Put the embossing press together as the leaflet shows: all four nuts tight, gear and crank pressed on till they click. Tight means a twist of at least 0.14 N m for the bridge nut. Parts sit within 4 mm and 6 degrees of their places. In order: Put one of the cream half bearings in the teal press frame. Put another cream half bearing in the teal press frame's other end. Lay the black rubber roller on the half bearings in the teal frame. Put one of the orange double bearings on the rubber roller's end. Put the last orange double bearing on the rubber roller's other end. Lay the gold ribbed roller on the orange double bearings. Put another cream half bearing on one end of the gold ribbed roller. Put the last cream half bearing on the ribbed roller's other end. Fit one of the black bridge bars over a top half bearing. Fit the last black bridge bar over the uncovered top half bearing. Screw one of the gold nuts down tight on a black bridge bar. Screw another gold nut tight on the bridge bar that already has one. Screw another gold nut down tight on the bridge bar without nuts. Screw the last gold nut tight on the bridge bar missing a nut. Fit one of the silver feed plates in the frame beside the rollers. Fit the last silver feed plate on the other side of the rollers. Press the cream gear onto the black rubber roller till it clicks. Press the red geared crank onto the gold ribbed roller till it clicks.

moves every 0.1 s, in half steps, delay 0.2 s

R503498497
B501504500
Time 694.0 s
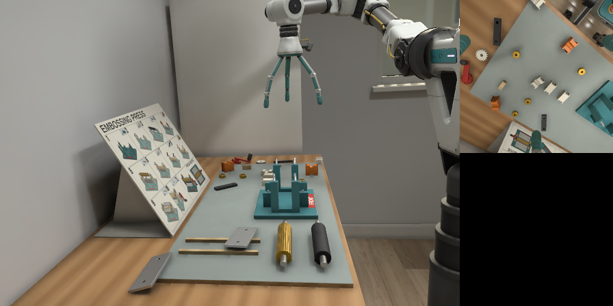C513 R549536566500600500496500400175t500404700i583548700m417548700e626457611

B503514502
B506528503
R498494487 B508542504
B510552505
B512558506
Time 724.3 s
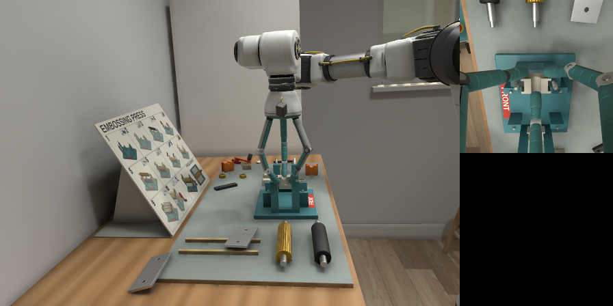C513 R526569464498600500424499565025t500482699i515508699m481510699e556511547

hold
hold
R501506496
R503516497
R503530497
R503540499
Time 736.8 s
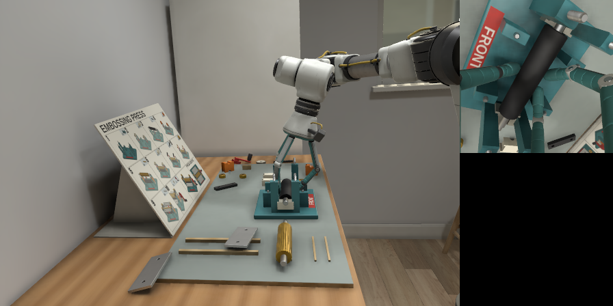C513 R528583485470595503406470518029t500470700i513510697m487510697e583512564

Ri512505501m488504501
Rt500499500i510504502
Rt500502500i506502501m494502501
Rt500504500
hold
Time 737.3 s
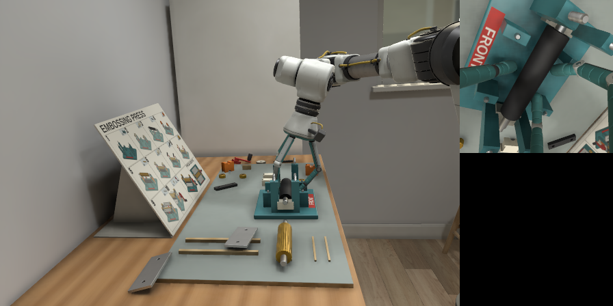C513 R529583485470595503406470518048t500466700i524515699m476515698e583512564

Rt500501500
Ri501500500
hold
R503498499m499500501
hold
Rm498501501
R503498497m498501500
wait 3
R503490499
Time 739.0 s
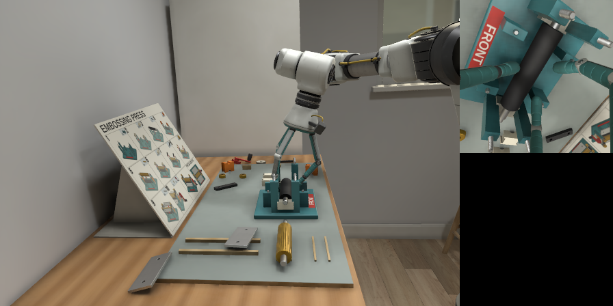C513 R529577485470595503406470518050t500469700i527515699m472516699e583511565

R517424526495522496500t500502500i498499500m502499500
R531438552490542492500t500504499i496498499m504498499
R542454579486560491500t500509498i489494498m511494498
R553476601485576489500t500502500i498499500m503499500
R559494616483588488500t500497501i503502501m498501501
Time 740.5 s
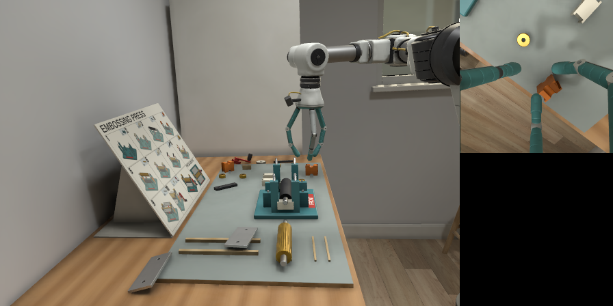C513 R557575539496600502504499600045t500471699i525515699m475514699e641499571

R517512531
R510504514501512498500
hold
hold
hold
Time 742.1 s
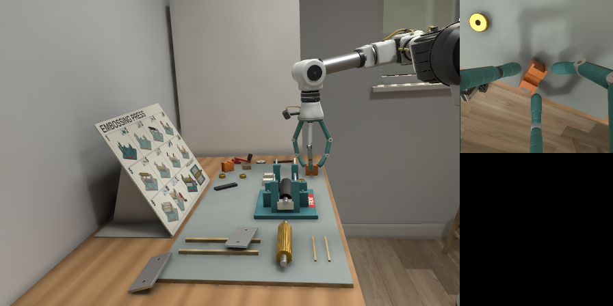C513 R561586548500600500529500596045t500471699i525515699m475514699e647498569

R503498499t500502500i498499500m502499500
Rt500508500i493496500m507496500
Rt500501500i499499500m502499500
Rt500504499i494496499m507496498
Rt500502500i499499500m502499500
Ri496498500m504498500
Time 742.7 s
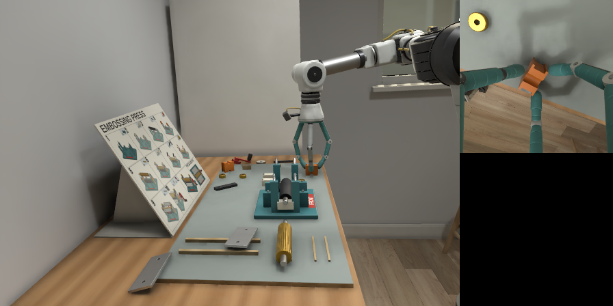C513 R561586548500600500529500596035t500476699i521512699m480512699e647498569

Rt500503501i497498501m502499501
Rt500504500
Rt500502499i498499499m502499499
Rt500504498i495497498m505497498
Rm505496498
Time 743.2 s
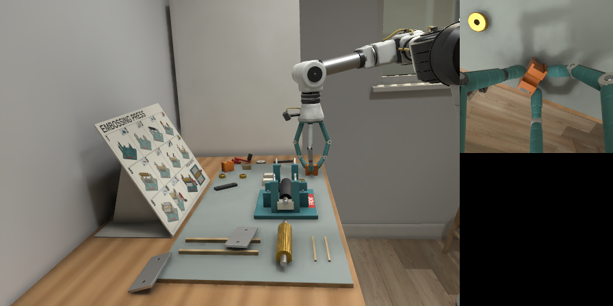C513 R561586548500600500529500596028t500478700i517510700m483510700e647498569

Rt500506499i496496499m505496499
hold
Ri498497499m503496499
Rt500505499m502495499
hold
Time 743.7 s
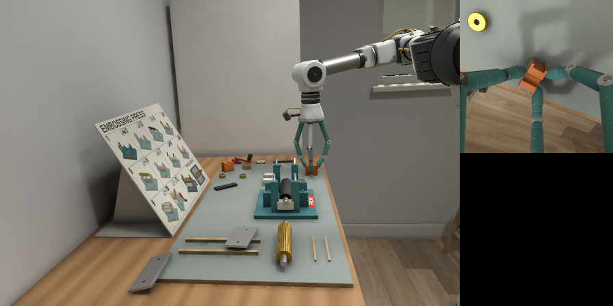C513 R561587548500600500529500596024t500479699i515510699m486510699e647498569

hold
R501490498
R499480496i499496500
R494464485
R485450470499498497500
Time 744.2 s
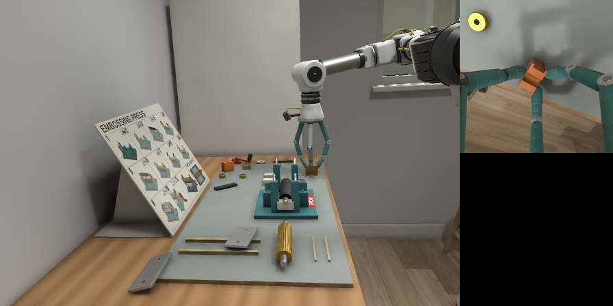C513 R561586548500600500529500596024t500479699i514510699m486509699e647498569

R465436445497496495500
R450426421496494492500
R436422399497492491500
R428422386497492491500
R424422378497490489500i499496499m501495499
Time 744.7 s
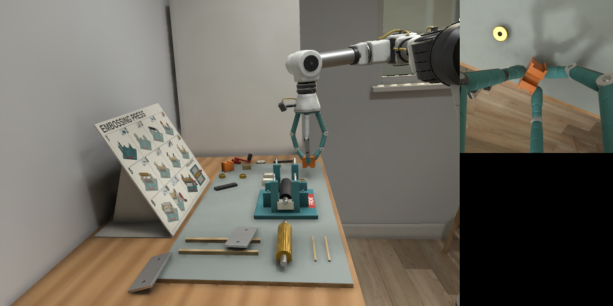C513 R557577542502600499527501596024t500479699i515509699m486509699e640499571

R420422377497490489500
R422428378497490489500e320520479
R428438384499492491500e335512469
R442458401501492492500e364504466
R455478424500494494500
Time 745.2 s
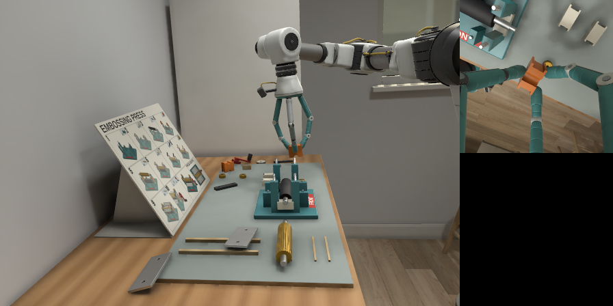C513 R542562519509600497521501598024t500479700i515509699m486509699e606505572

R474492451
R488502473
hold
R499502496
hold
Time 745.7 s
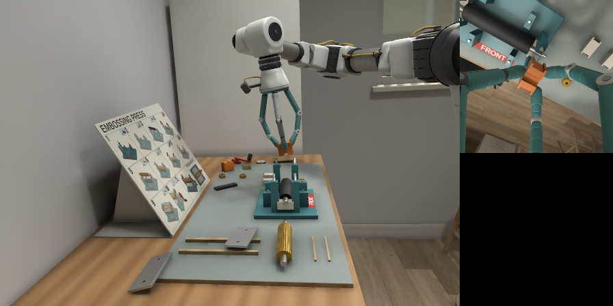C513 R533557505514599497517500598024t500479700i515509699m486508699e586505566

hold
hold
R503500499499500502500
R504504499
R504510499497500503500
R504516499
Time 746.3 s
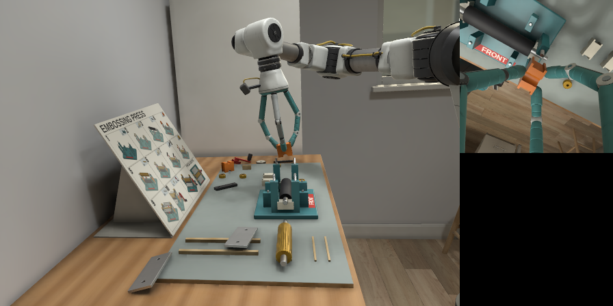C513 R533558504514599497517500598024t500479700i515509699m486508699e586506566

R504522499
R503524499
R503520499
R501514498
R501508498
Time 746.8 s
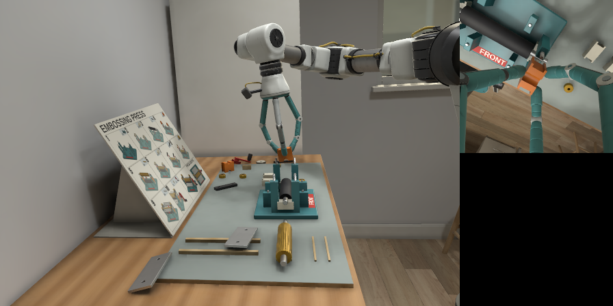C513 R533562504512599496517502598024t500479700i515509699m486508699e588507567

R499504497
R499500497501498503500
R501500498502498507500
R505500497502500513500
R509502497503500516500
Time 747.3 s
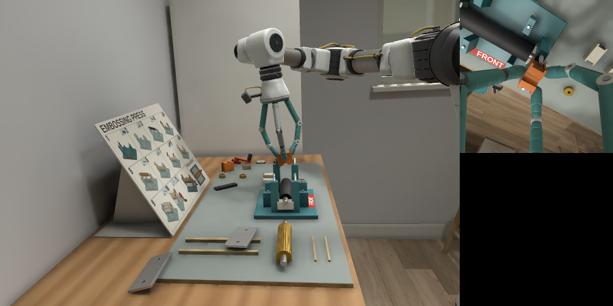C513 R533564505512599496517502598024t500479700i515509699m486508699e588507567

R511504497503500518500
R510506495503500516500
R509506497502500513500
R508504496
R505502497
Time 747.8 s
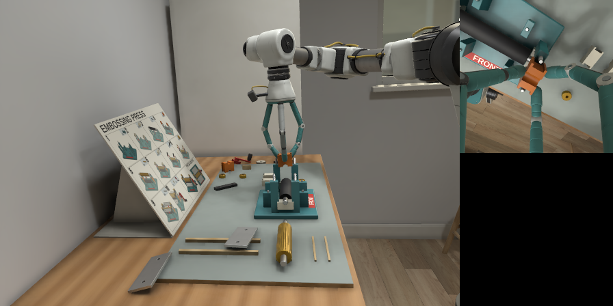C513 R534565504503600498517502599024t500479700i515509699m486508699e593507569

hold
hold
hold
R503506497
R503514497
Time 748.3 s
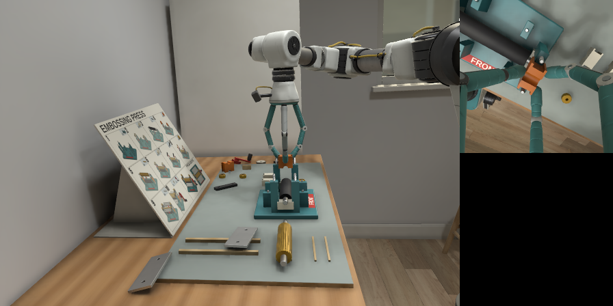C513 R534566504499600498517502599024t500479700i515509699m486508699e595506569

R503528497
R503538499
R503542499
R503540497
R503532497
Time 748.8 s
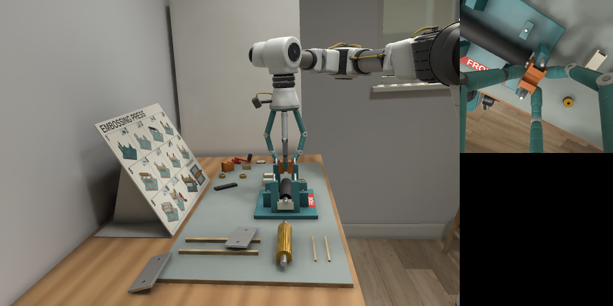C513 R534571504499600498517502599024t500479700i515509699m486508699e595507569

R501522496t500505498i500497499m501497499
Rt500502500i500499500m500499500
Rt500499500i501500500m499500500
Rt500499500i501501500m498501500
Rt500498500i502501500
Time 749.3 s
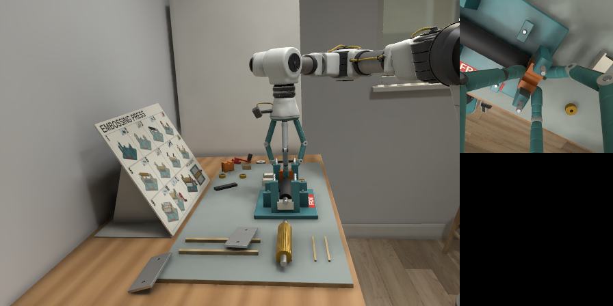C513 R534577504499600498517502599025t500478700i515509699m486509699e596509569

Rt500498500i503501500m497501500
Rt500495500i506503500m493503500
R503498499t500496500i506503500
Rt500499500
Rm498501501
Rt500501500
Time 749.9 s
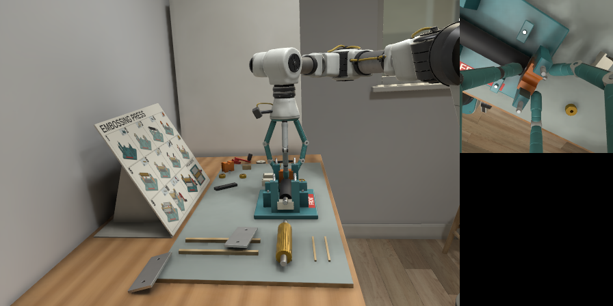C513 R534577504499600498517502599039t500472700i522513699m478512699e596509569

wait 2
R501490496
R501480496
R501460496
R502442501500502500500
R498426508500510500500
R490422518500520500500t500498500i502501500m498501500
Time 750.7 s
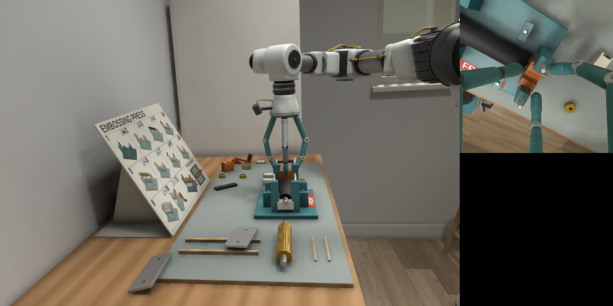C513 R534574504499600498517502599040t500473700i523513699m477513700e596508569

R479434539500542500500
R468454561500562500500
R457480581501582498500
R449502593501596498500
R444518600501604498500
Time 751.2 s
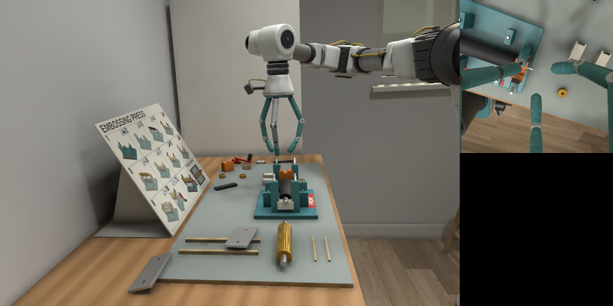C513 R530561511499600498540502592044t500471700i525514699m475514700e596506570

R443528603501608498500
R444530606502608501500e510496503
R444532606502608501500
R443532605502608501500
R443532605502610501500
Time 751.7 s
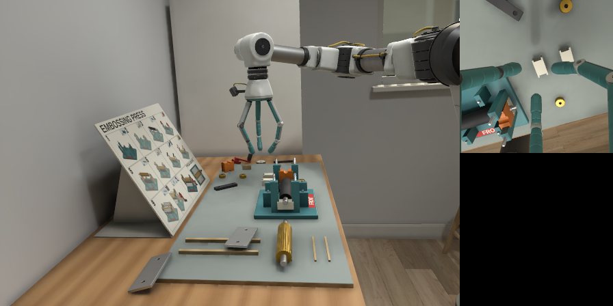C513 R519566531500600498590501543045t500471700i525514699m475514700e599506570

R443532605501610498500
R443532605503610499500
R443530605502608501500
R443530603502606501500
R449528597502600501500
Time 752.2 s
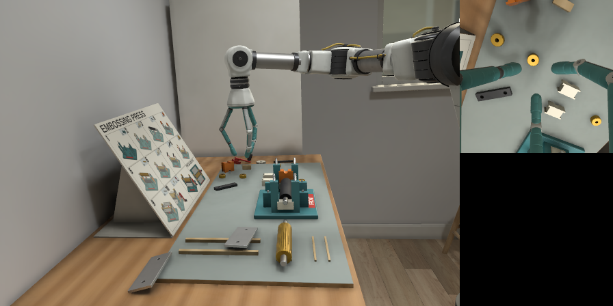C513 R506573553500600499595499469045t500471700i525514699m475514700e595507569

R455526586502590501500
R466518565502570501500
R477512545504548501500
R488504523504528501500
hold
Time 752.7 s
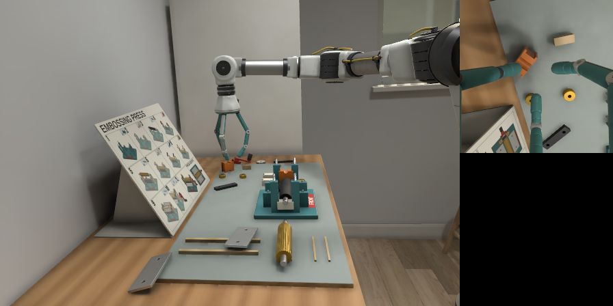C513 R497578571500600499559499419045t500471700i525514699m475514700e587509567

R499498502
hold
R501498498500500500500
hold
R503496497
R503496497
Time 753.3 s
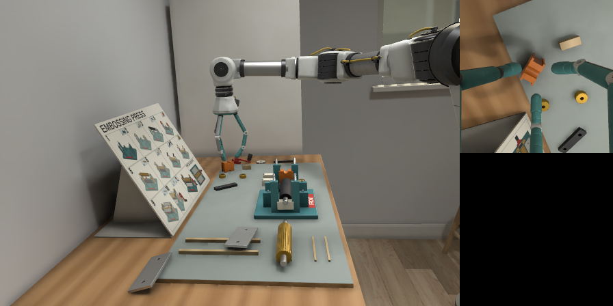C513 R495579573500600500552500414045t500471700i525514699m475514700e585510566

R503500497
R501506498
R501516498
R501524498
R501528496
R501526496
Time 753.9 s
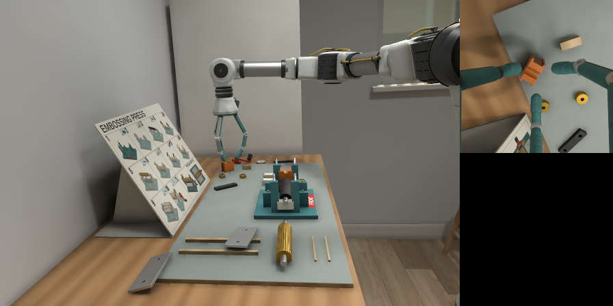C513 R495580573500600500552500414045t500471700i525514699m475514700e585510566

R501520496
R501514498
R501508498
hold
hold
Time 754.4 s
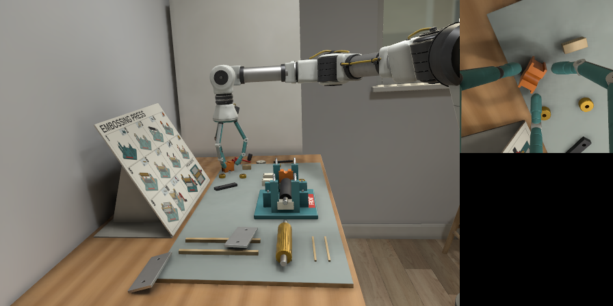C513 R495586573500600500552500414045t500471700i525514699m475514700e585511566

Rt500503500i498499500m503498500
R503496497t500509500i493496500m508496500
Rt500502500i499499500m502499499
Rt500505499i493496499m507496498
Rt500503500i499499500m503499500
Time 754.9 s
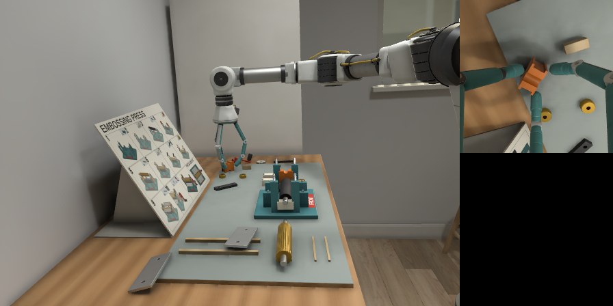C513 R495586573500600500552500415034t500477700i521512699m480512700e585512566

Rt500505500i496498500
Rt500499500i497498501m498501501
Rt500502500i499499500m501498500
Rt500506498i495497498m506495498
hold
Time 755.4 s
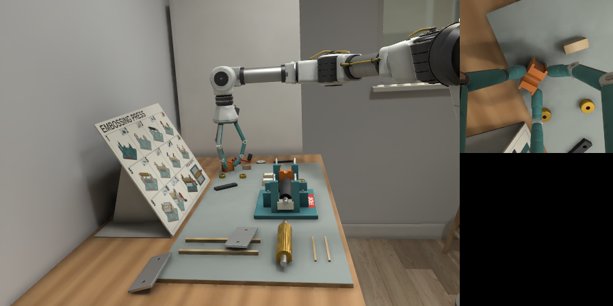C513 R495586573500600500552500415030t500478700i518510700m482511700e585512566

Rt500507498i495496498m506496498
Rt500506499i497496499m504496499
hold
Ri498496499
hold
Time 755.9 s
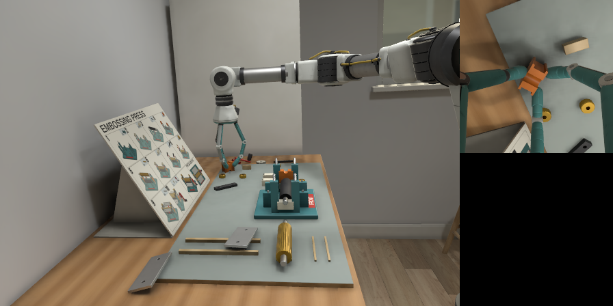C513 R495586573500600500552500415025t500480699i515510699m485510699e585512566

hold
R503490499
R504482495500498500500i498496499m502495498
R506466481500488500500
R512456462498476499500
R520448431498456499500
R530448400497436497500
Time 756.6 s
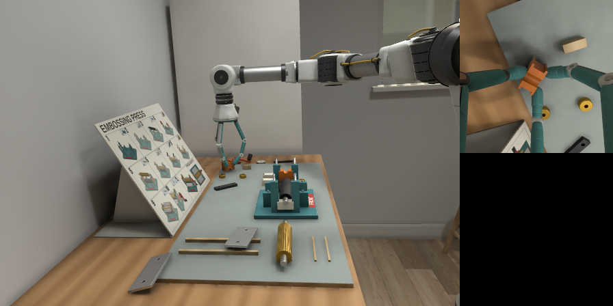C513 R495584572500600500553500415025t500480700i516510699m485510699e585511566

R539450374495418496500
R545452357495406496500t500506498i499495499m501495499e510490503
R546456347493400496500e500490500
R547456343493398496500
R548458341493398496500
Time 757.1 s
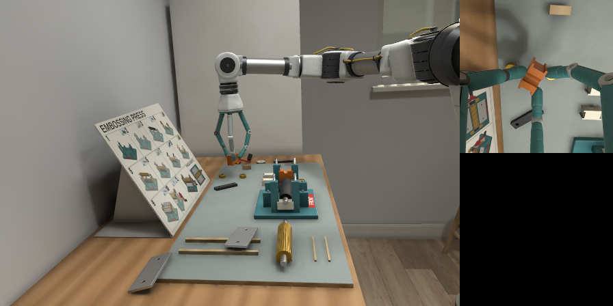C513 R501575553502600498584498446025t500480700i516510699m485510699e588509567

R548458341493398496500
R550458342491398495500
R549456343490398497500
R547456343490398497500
R547456343490398497500e431496465
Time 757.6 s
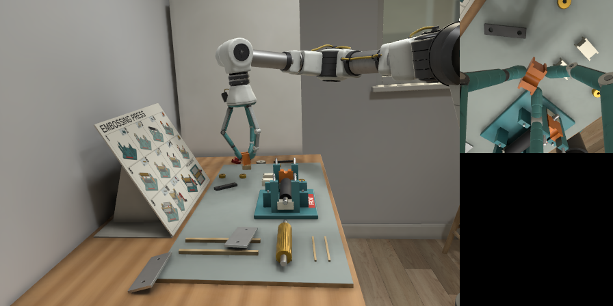C513 R510567522506600497599495513025t500479699i516509699m485509699e584508565

R548458341490398497500e423494458
R547460343491398495500e416494449
R548466347489402496500e415494443
R545472355489408496500e419482440
R540486378490422497500e435482449
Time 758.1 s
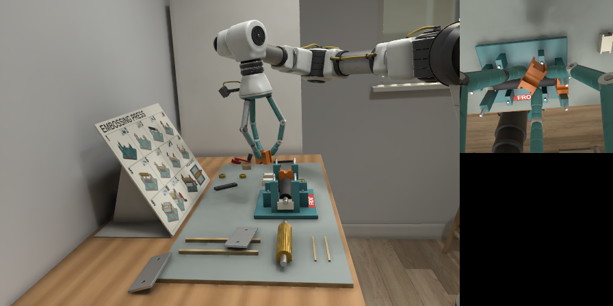C513 R519559491510599497566496575025t500479699i516509699m485509699e569507558

R530498407492440498500
R519506441494462498500
R511508468496480499500
R507506485
hold
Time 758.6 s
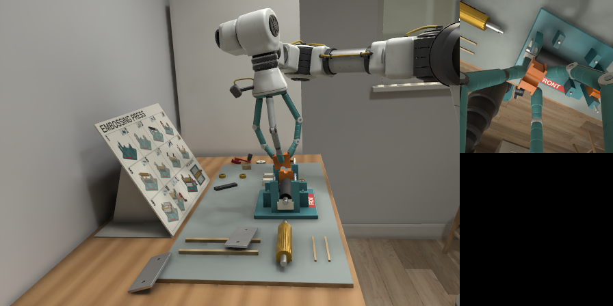C513 R526557469514599498521500598025t500479699i516509699m485509699e556505547

hold
hold
hold
R500500500499500502500
R499504502497500501500
R501510503495500503500
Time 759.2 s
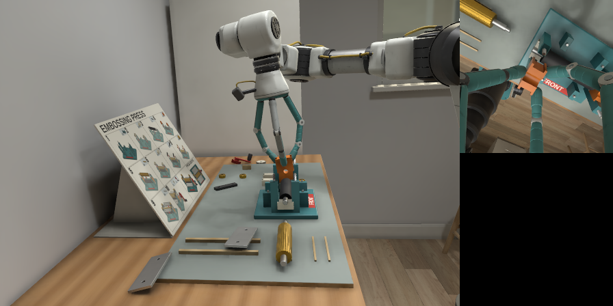C513 R527558467514599497517501599025t500479699i516509699m485509699e555505547

R501516503495502503500
R502522501
R502524501497500501500
R501522498
R501516498
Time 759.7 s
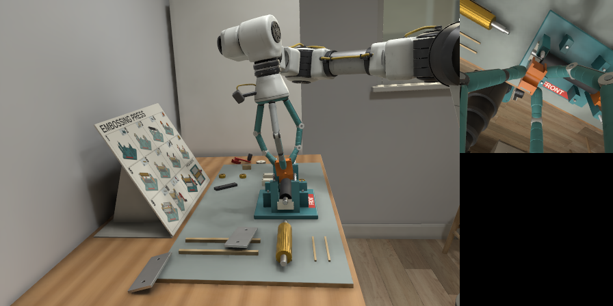C513 R527560468513599494518503598025t500479699i516509699m485509699e557507548

R501508498
R499504497
R499502497501500503500
R501502498502500507500
R505502497503500511500
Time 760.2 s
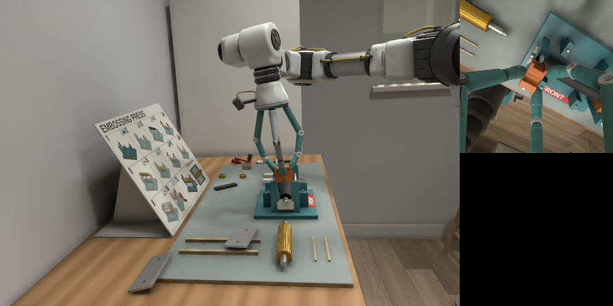C513 R526564468513599494517504598025t500479699i516509699m485509699e558508549

R509502497503500516500
R509504497503500518500
R509506497503500518500
R509506497502500513500
R508504496501502509500
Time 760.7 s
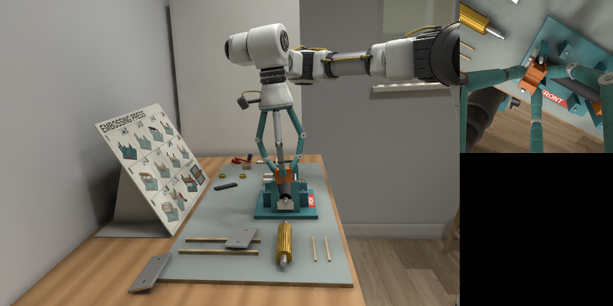C513 R527565468505600495517504598025t500479699i516509699m485509699e559508550

R505502497
hold
hold
hold
R503506497
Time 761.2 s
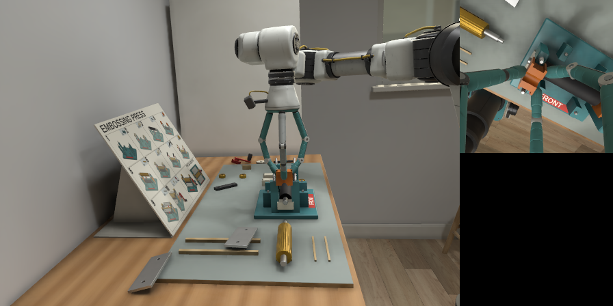C513 R527566468499600496518504598025t500479699i516509699m485509699e560508551

R503516497
R503530497
R503538499
R503542499
R501542498
R503532497
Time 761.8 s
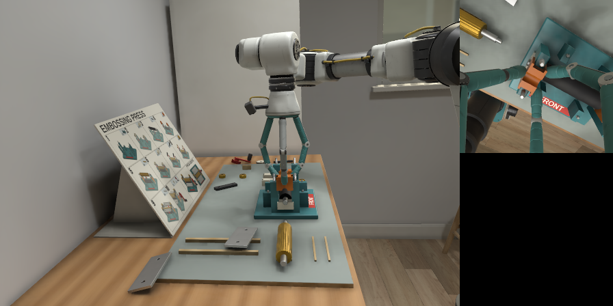C513 R527570467499600496518504598025t500479699i516509699m485509699e561510551

R501522496t500505499i499497500m501497500
R501510496t500502500i500499500m500499500
Rt500499500i501500500m499500500
Rt500499500i501501500m499500500
R503500499t500498500i502501500m498501500
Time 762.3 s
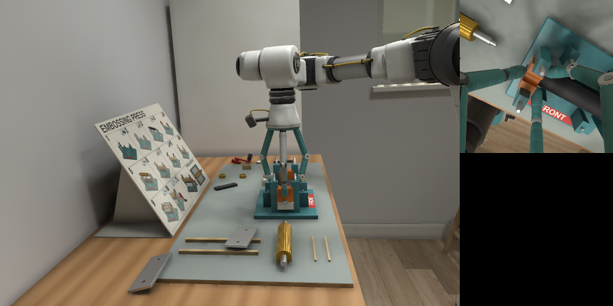C513 R527577467499600496518504598026t500479700i516510699m485510699e561513552

Rt500498500i503501500m497501500
Rt500495500i505502500m494503500
hold
Rt500498500i503502501
Ri502501501m498501501
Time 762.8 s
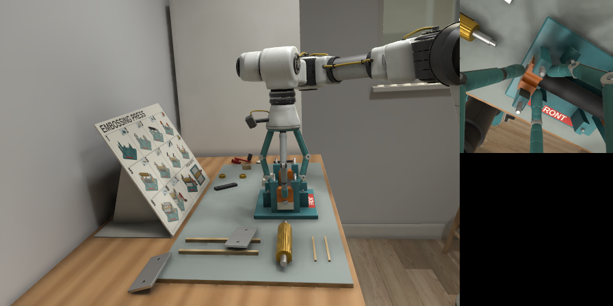C513 R527577467499600496518504598034t500475700i519511699m481511699e561513552

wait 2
R501490498
R501482498
R501464498
R503448497500498500500
R502430492502494501500e494468498
